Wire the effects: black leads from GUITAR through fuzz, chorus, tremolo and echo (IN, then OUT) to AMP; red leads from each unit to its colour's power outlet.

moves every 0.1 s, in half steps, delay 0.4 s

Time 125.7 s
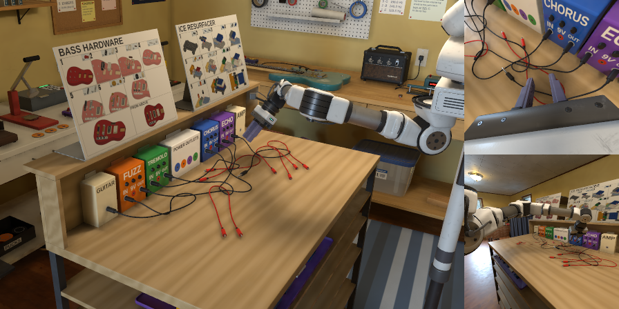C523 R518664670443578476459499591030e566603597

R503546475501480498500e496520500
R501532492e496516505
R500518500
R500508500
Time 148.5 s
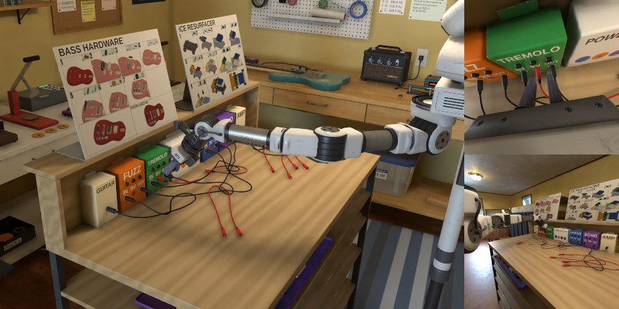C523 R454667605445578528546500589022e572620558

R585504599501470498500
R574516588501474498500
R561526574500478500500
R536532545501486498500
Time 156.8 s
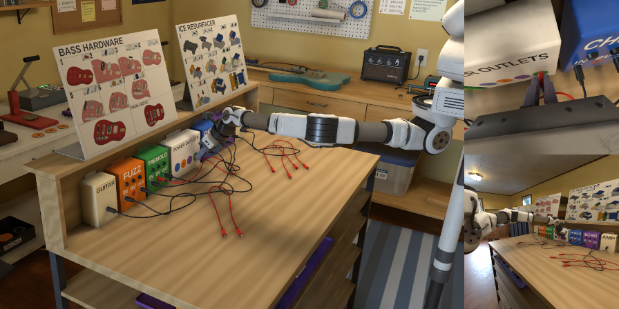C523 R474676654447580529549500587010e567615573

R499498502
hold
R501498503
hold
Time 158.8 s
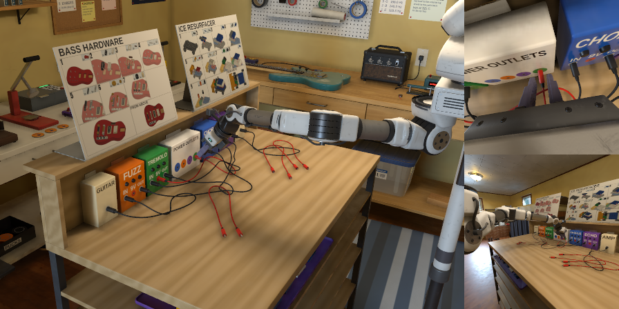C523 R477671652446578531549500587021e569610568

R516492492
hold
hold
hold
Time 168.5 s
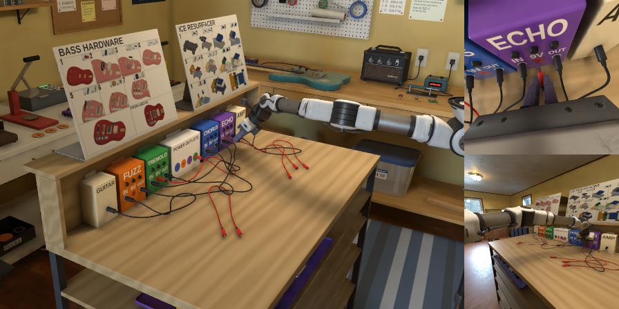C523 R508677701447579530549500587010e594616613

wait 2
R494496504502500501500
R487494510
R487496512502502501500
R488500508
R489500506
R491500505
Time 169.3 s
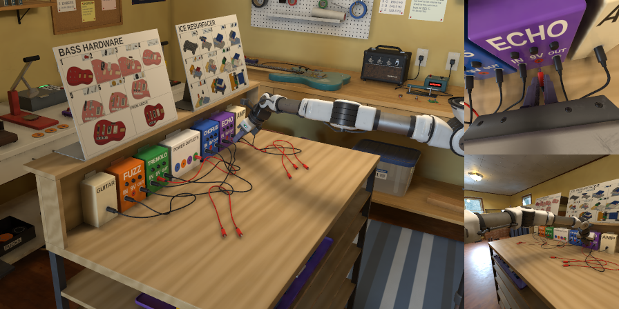C523 R507676701446579530549500587010e594616613

R494500504
hold
hold
hold
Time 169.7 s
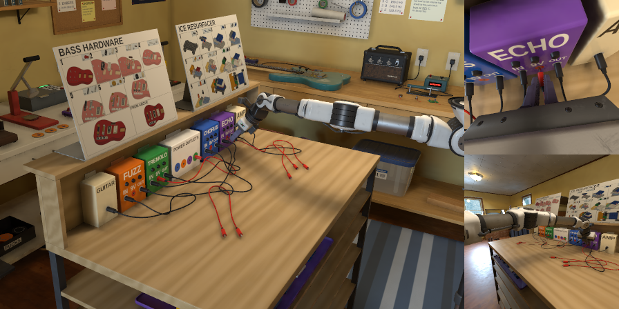C523 R505676703447579531549499587010e594618617

R489500506499500502500
R483500510499498502500
R481500510
R484500508
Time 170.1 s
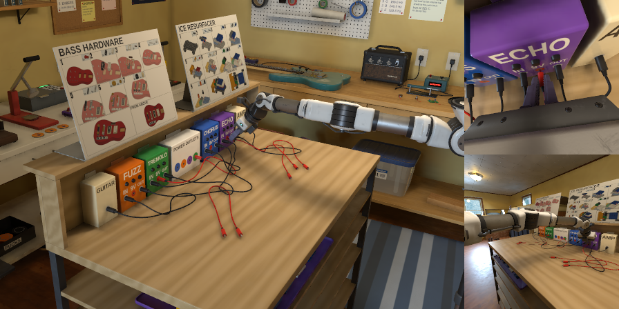C523 R504676703447579531549499587010e595619618

R486500507
R487500506
R494500504
R500500500
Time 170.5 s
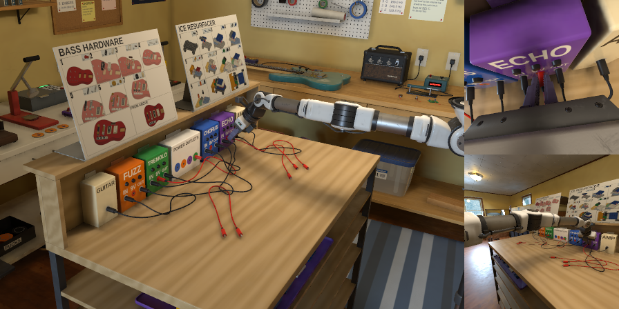C523 R503676704447580529548500587010e596620622

R503500499
R503500497
hold
hold
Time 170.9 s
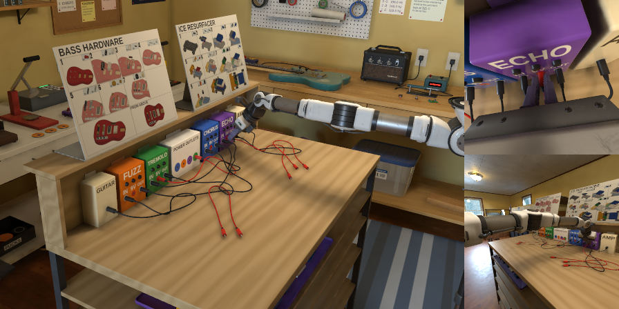C523 R502676704446579529548500587010e596620622

R500498500500500500500
hold
hold
hold
R501500498500500500512
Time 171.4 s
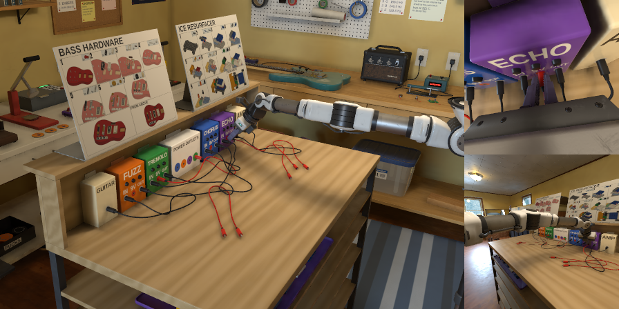C523 R502676704445578530549500587010e595619620

hold
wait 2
R502498501
R508490497498500499500
R517476490
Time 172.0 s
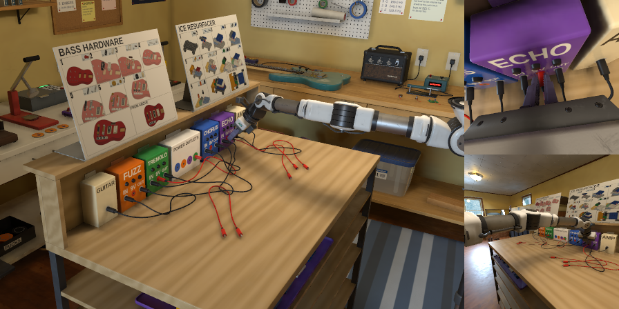C523 R502676704445578530549500587010e595620620

R533452477500494500500
R548436461500484500508
R555448449499464497500
R552474441499444497500
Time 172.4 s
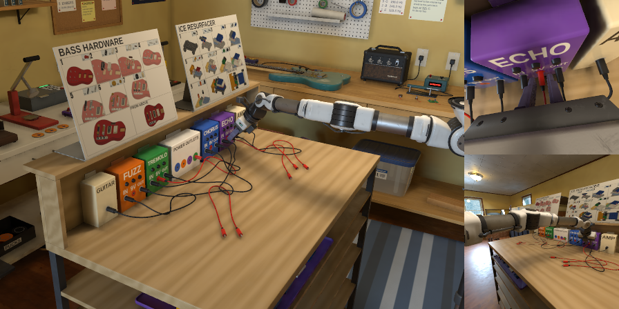C523 R503675704446578530549500587022e595619619

R546494439498434499500
R544500438498432499500
R545500441500432500500
R546502439500430500500
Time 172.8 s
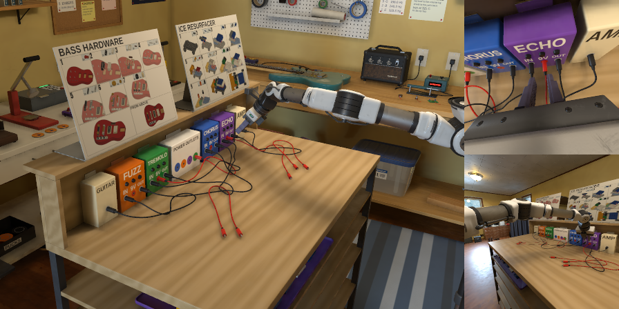C523 R512664696442578523537500593022e594605608

R548502440499430497500
R550502440499430497500
R551502443498430499500
R553500444498430499500
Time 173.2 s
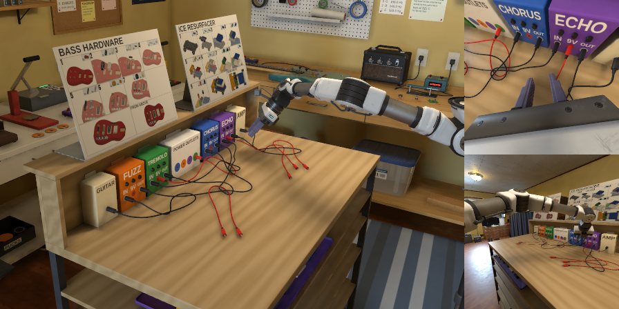C523 R522663683438578493489500599030e596597608

R553500444499430497500
R554502442501430498500
R555502444500430500500
R556502447498430499500
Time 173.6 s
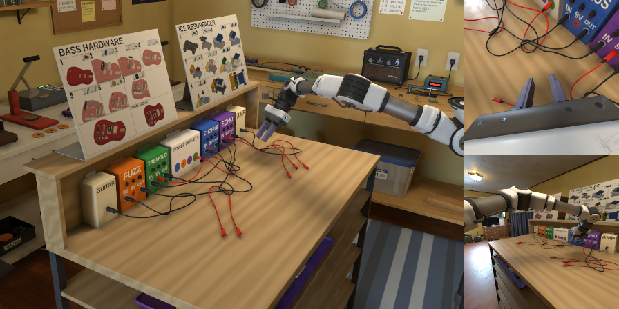C523 R532663671449578464443500582030e598596612

R555504449499432497500
R554508451499434497500
R546530460500444500500e492512482
R533558472500460500500e494514493
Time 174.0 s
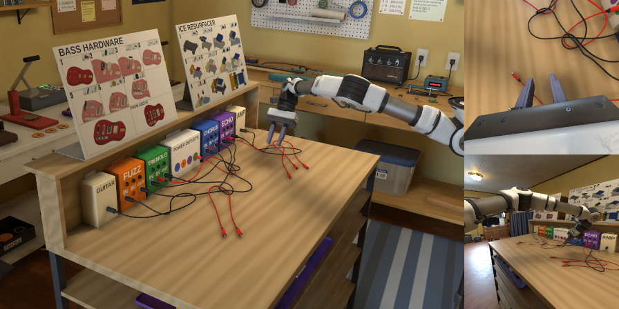C523 R544663659473579445410500544030e597597612

R519560486499478497500e497516503
R507542494
R503524499500498500500
R500514500
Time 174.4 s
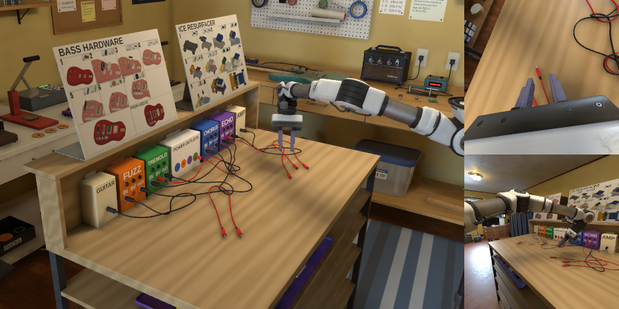C523 R554666649500579438400500499030e596599608

hold
hold
hold
R500508485502500501500
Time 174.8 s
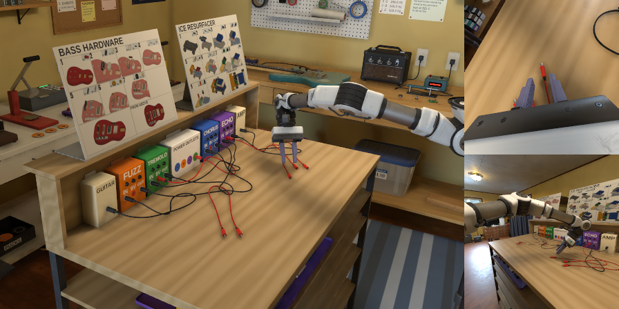C523 R557676647507578438401501489030e595602608

R499518471502498501500
R496528466
R498534473
R499534482
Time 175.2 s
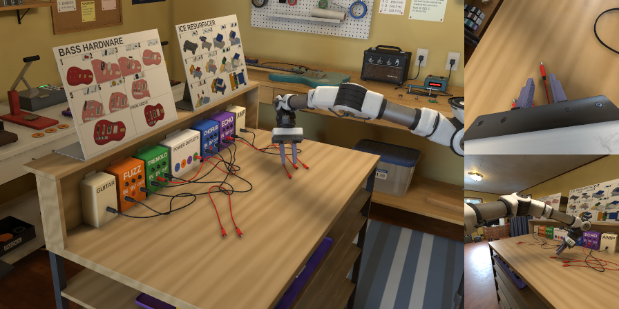C523 R557677647507578438401501489030e595602608

R501530492502500501500
R501518498
hold
hold
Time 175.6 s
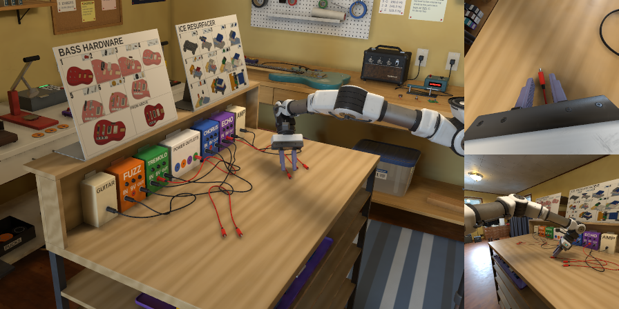C523 R557682641507579439401500488030e594603603

R500502500500500500470
hold
hold
hold
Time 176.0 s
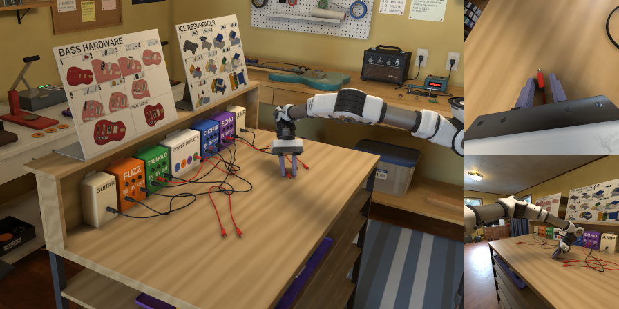C523 R557686639507579439401500488030e594605602

hold
hold
hold
hold
R498492499
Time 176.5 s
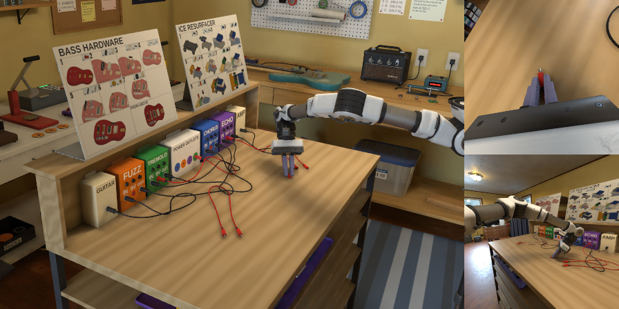C523 R557686640507579439401500488010e594605602

R499476497
R506450496
R514430493
R522424487
R528430483
R525450486
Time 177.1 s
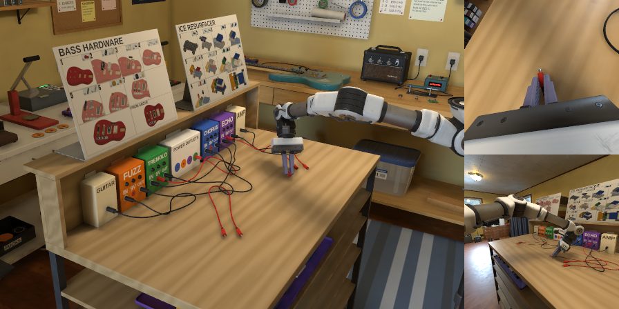C523 R557682639507579439401500488010e594604602

R517470490
R509488495
R503496499
hold
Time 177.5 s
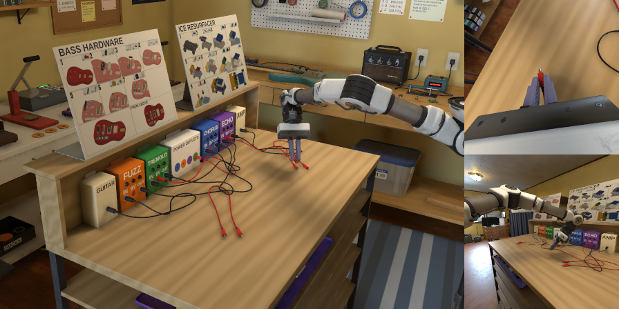C523 R562667637507579440401500489010e597593597

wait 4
R499500502
hold
hold
hold
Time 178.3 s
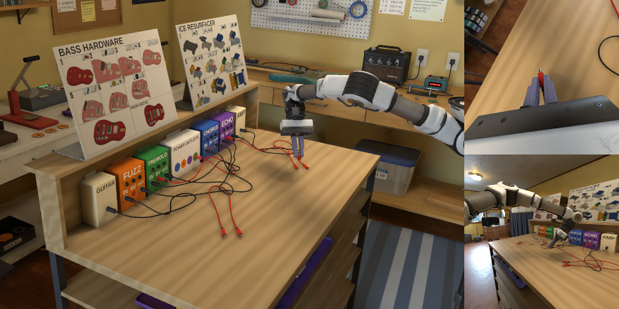C523 R563665636507579439401500488010e598590595

B502502500
B507507500
B515515500
B522523500
B528530499
B533535499
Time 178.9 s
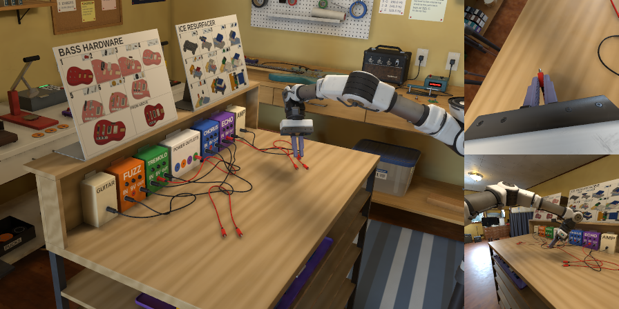C523 R563665636507579439401500488010e597590595

B536537499
B537538500
B536538500
B534536500
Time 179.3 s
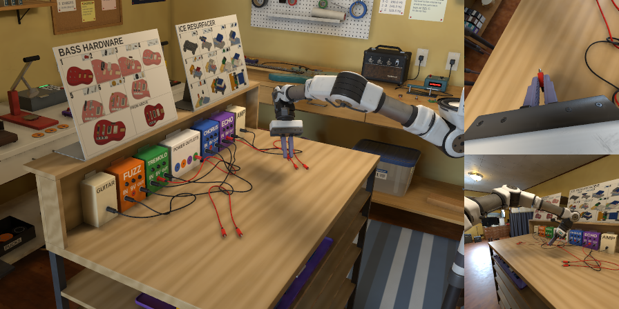C523 R551665633507579439401500488010e586590591

B530532499
B525526499
B519519500
B511512500
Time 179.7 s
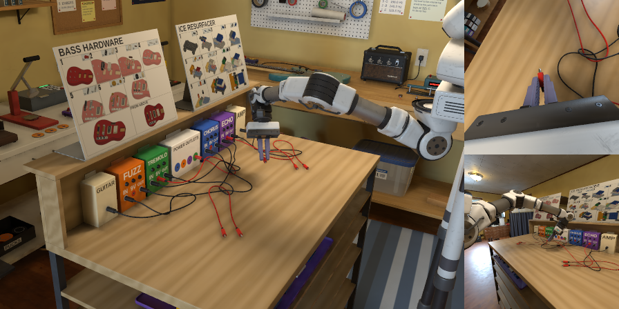C523 R530665626507579439401500488010e564590585

hold
hold
hold
hold
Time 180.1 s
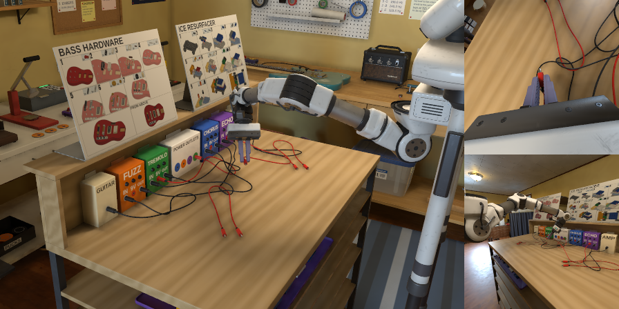C523 R514665622507579439401500489010e549590581

hold
hold
hold
R496500500500508500500
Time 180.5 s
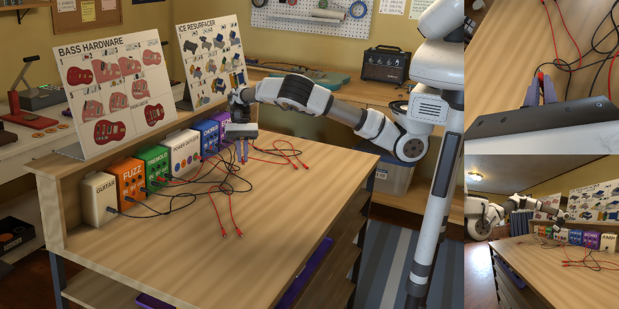C523 R513665621507579439401500489010e548590580

R488500502500520500500
R481502505500536500500
R473502508500550500500
R468502511500562500500
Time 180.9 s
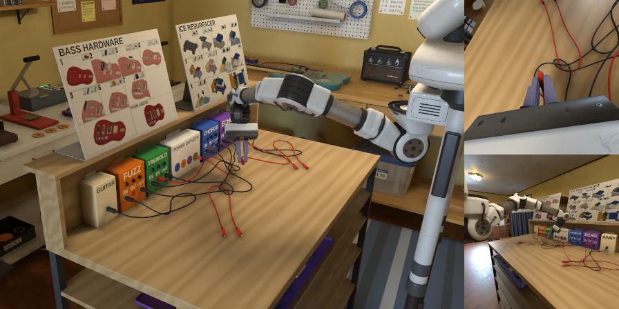C523 R513665621507579439401500489010e547590580

R465502512500568500500e502494475
R462502513499570502500e497510460
R462502515501570503500e493522448
R465502516500570500500e492530439
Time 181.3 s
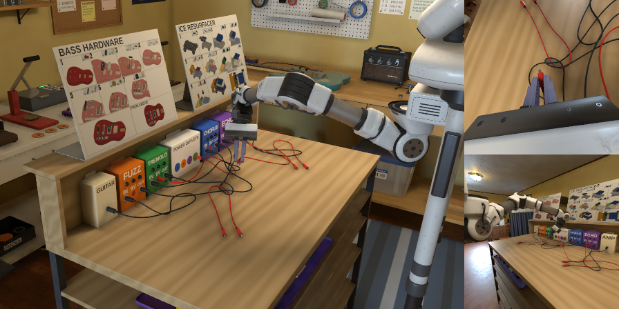C523 R509665622492579439401500513010e548589580

R465502516500570500500e493534437
R467504517500570500500e497536432
R467502519502568501500e504528432
R468502520501568503500
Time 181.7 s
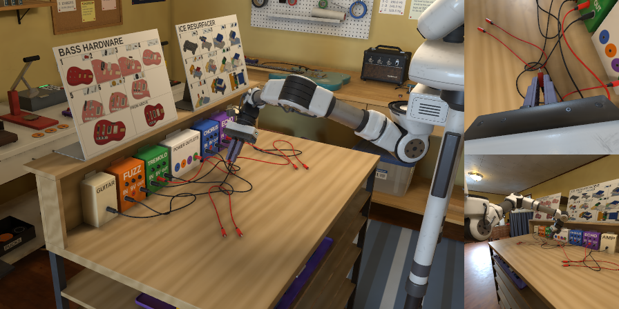C523 R501666625463579451420500560010e548590572

R470502520499570502500
R473502519500572500500
R475502520500570500500
R475502520500570500500
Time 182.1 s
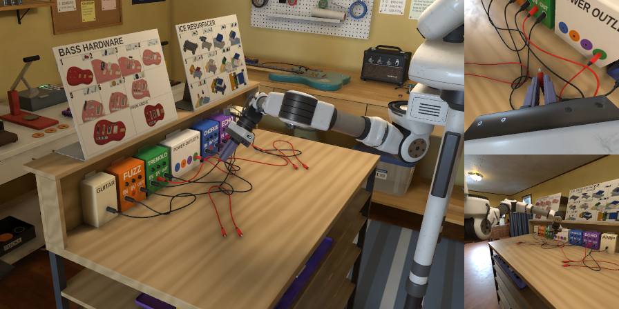C523 R494666629444579475460500592010e547597558

R474508522500568500500
R462532526502552501500
R452554528502532501500
R456548528500516500500
